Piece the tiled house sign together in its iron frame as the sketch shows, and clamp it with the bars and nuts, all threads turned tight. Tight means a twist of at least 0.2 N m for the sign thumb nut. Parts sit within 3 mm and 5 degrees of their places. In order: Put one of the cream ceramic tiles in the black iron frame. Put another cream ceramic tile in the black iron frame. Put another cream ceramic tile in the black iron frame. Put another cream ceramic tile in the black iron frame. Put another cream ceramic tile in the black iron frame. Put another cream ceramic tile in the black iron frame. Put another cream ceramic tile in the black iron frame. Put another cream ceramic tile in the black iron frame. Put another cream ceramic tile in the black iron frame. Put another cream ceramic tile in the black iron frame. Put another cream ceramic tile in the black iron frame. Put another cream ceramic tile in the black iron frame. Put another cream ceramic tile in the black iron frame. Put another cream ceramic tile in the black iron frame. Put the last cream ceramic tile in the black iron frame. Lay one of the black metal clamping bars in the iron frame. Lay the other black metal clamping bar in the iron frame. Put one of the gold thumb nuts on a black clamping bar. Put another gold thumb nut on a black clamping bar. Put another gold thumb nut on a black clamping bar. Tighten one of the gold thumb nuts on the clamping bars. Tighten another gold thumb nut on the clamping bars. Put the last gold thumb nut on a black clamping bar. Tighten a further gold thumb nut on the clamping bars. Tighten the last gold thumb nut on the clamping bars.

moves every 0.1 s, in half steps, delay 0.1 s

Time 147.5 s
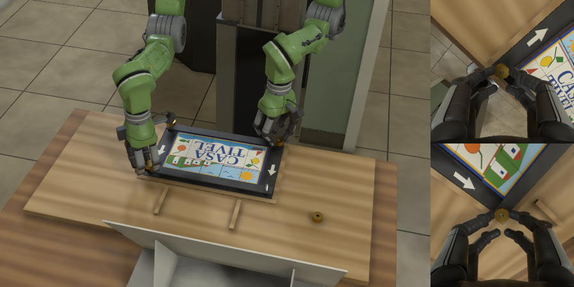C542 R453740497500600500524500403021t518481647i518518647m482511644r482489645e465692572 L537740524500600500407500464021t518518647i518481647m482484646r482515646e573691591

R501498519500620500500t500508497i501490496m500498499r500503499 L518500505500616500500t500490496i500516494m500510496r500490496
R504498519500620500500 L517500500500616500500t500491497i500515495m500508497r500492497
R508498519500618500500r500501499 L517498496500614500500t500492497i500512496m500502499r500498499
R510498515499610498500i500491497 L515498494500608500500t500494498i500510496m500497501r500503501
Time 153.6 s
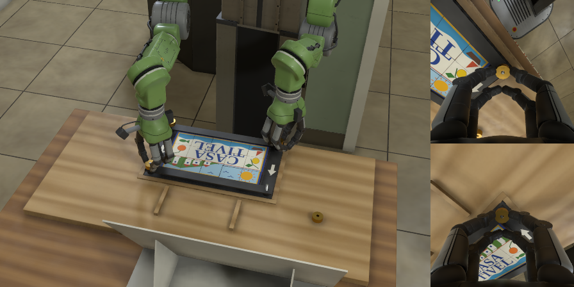C542 R461740499500600500464500593019t519483646i518518646m482506642r482494642e468686576 L540740516500600501593500537021t519519647i518482647m482492643r482508643e568701584

R506498484500620500500t500511496i501484494m500497499r500503499 L482498498498616501500t500494498i500505498m500495502r500506502
R501498484500620500500t500510496m500498499r500503499 L482498503498614501500t500495498i500503498m500495501r500505501
R497498485499618498500t500509497i501486495m500499500r500501500 L483498504500616500500i500503499m500496501r500504501
R492498486499618498500t499508497i501488496m500501500r500499500 L484500509500616500500i500504499m500498500r500501500
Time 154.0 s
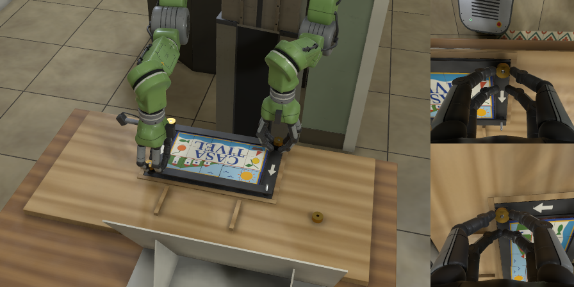C542 R461740496500600500549500587020t519482646i518518646m482507642r482494643e468687572 L536740516500600500589500455021t519518647i518482646m482486645r482514645e568699583

R491498487500618500500i501489496 L488500514500614500500t500492498i500509498m500504499r500496499
R488498489500620500500t500507498i501489497m500502501r500498501 L490498517500614500500t500489496i500515494m500510496r500491496
R485498493500620500500i501489497 L494500519501616502500t500488496i500516494m500511496r500490496
R483498497500618500500t500509497i501487496m500499500r500501500 L498500518501616502500t500490496i500514495m500506498r500495498
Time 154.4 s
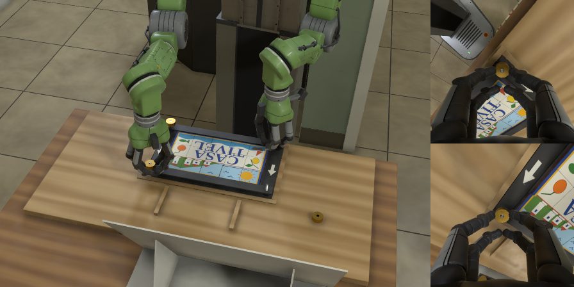C542 R458740494500600500598500519021t519482647i518518647m482508643r482492644e467688570 L534740519500600500525500403019t519517647i518482646m482493642r482507642e569697584

R483498500500618500500i501488495m500499499 L501498519500614500500t500492497i500511496m500499501r500501501
R483498504498620501500t500508497i501489496m500501500r500500499 L505498518498614501500t500495498i501508497m500496502r500504502
R483498507498620501500t500507498i501491497m500502501r500498501 L510500518500616500500t499496499i501507498m500494502r500505502
R485498510500620500500i501492497m500503501r500497501 L513500515500616500500t499497499i501505498m500494502r500506502
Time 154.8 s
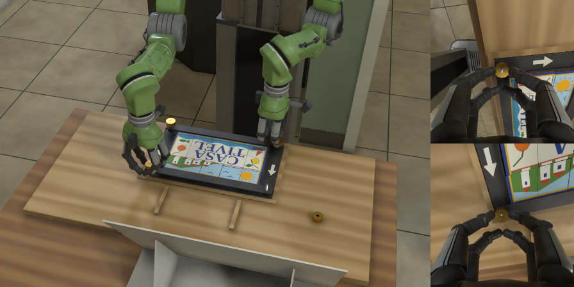C542 R454740495500600500578500437021t519482647i518518646m482509643r482492643e466690570 L534740523500600500445500417020t519517647i518481647m482491644r482510644e572693588

R488498514500620500500i501490497m500501501r500499501 L515498511500616500500i501505499m500495502
R491498516500620500500i501490497 L517498507500616500500t500497499i501505499r500503501
R495498518500618500500i502491497 L518500505500614500500t500496499i501507498m500500499r500499500
R498498518500618500500i502492498r500499500 L517500503500614500500t500495498i501509497m500502499
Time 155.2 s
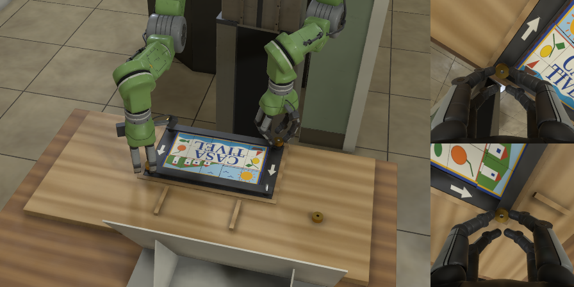C542 R453740498500600500502500400021t519481647i518518646m482510644r482491644e465692572 L538740525500600501401500486021t518518647i518481647m482486645r482514645e573690592

R501498519500618500500t500506498i502493498m500501500r500498500 L517498500498616501500
R505498518500620500500i502494498m500503501r500497501 L517498496498616501500
R509498516500612500500t500505498i502494498r500497501 L514498492500608500500m500501500r500499499
R505500511500572500500i502494498 L508498494500568500500t501494498i500509497m500502500r500498499
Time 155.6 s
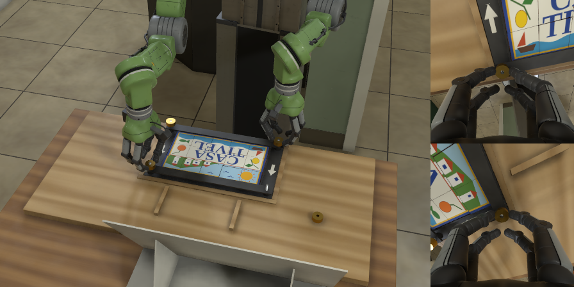C542 R454740501500600500426500432021t519481647i518518647m482512645r482488645e466695575 L541740524500600500423500563020t518518647i518482647m482488644r482512645e572686593

R502500506500528500500t500506498i502492498m500500499r500500499 L502498499500526500500t501493498m500502499
Rt500507497i502491497m500498499r500502499 Li500509497m500502499r500498499
R500498503t500509497i502489496m500496498r500505498
Rt500507498i502491497r500504499 Lt500495498i500507498
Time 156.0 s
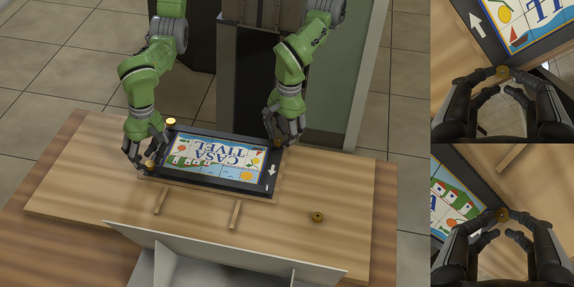C542 R455740501500600500418500442021t519482647i518518647m482511644r482489644e466695576 L542740523500600501431499572020t519518647i518482646m482490644r482510644e572685593

R500498503500496500500t500502499i501497499m500499500r500500501 L498498501497498500500t500498499i500502499r500501500
R498498504500494500500t500499500i500501500m500503501r500496501 L498498501497496500500t500501500i500499500m500499501
R498498504500494500500t500498500i500502500m500505501r500495501 L498498501500494500500t500501500i500498500m500498501r500503501
R498500501500488500500t500498500i500502500m500505501r500495500 L500500503500486500500t500502500i500498500m500497501r500503501
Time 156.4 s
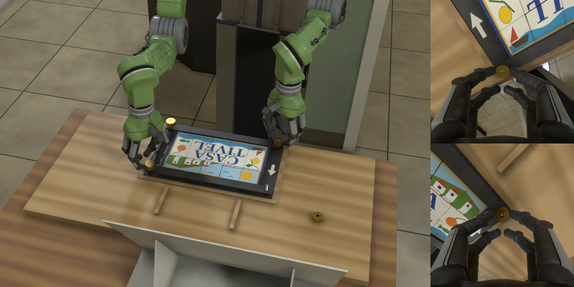C542 R454740502500600500420500440024t519480647i518520647m482511644r482488644e466695576 L542740523500600500429500571023t519520647i518481647m482489644r482511644e572685593

R495500496500450500500t500497500i500502500m500504501r500496500 L493500507500450500500t500502500i500497500m500496500r500504501
R491500491500410500500t500496500i500504500m500505500r500495500 L488500511500410500500t500505500i500496500m500493501r500507501
R491500487500390500500t500497500i500503500m500506501r500494501 L484500509500390500500t500503499m500491501r500508501
R494498485499386498500t500499500m500507502r500494502 L483500507500386500500m500492502r500508502
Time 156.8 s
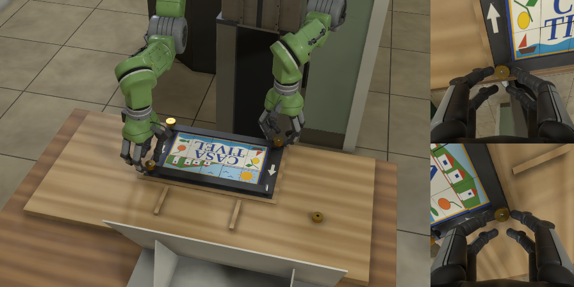C542 R453740500500600500463500407031t519476647i518523647m482517645r482483645e465694574 L539740524500600500403500523031t519524647i518477647m482483645r482517645e573688593

R497498485500386500500m500506502r500494502 L482498503500386500500
R501498484498386501500 L483498497500384500500m500496501
R507498485498386501500 L485498493500386500500r500502500
R510498486500386500500 L487500492500386500500
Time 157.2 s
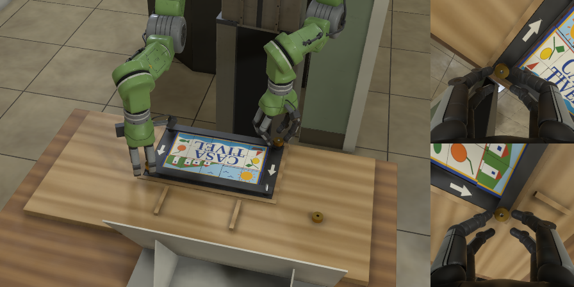C542 R453740496500600500544500410032t519476647i518524647m482522647r482478646e465691571 L536740524500600500418500443031t519524646i518477647m482477646r482522646e573692590

R512498489500386500500m500501500r500499500 L489500491498386501500r500501500
R514498492500386500500 L491500487500386500500
R517498496500386500500 L495498486500386500500
R518498497500386500500 L500498486500386500500
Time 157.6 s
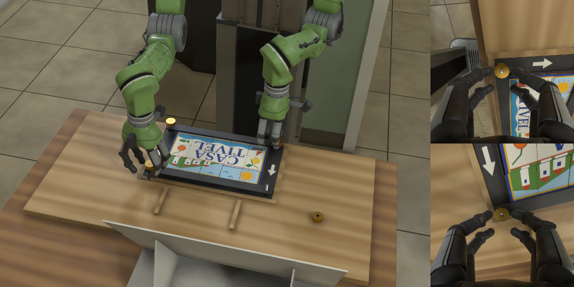C542 R456740494500600500596500473032t519476647i518524647m482523647r482477646e466689569 L534740521500600500487500401031t519524646i518476647m482477646r482523646e571695586

R517498503500386500500 L504500485500386500500
R516498506500386500500 L504500485500386500500
R516500509500386500500 L508500487500386500500
R515500511500386500500 L512498489500386500500
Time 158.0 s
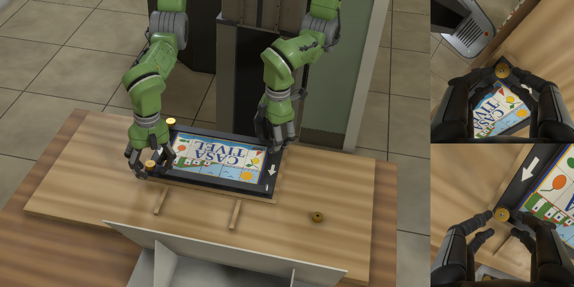C542 R459740494500600500585500553032t519476647i518524647m482523647r482477646e467688570 L535740517500600500565500424031t519524646i518476647m482477646r482523646e569698584

R512498514500386500500 L516498491500386500500
R510498518500386500500 L517498496500386500500
R507500520500386500500e502490520 L517500500500386500500
R502498520499386498500e501488519 L517500503500386500500
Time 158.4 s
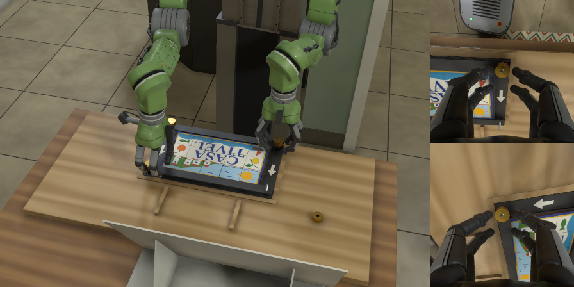C542 R461740497500600500517500599032t519476647i518524647m482523647r482477646e468687574 L538740516500600500600500498031t519524646i518476647m482477646r482523646e568700584

R498498518500386500500 L516500506499386498500
R495500518500386500500 L516500509500386500500
R491500516500386500500 L514498512500386500500
R489500515500394500500 L512498514500394500500
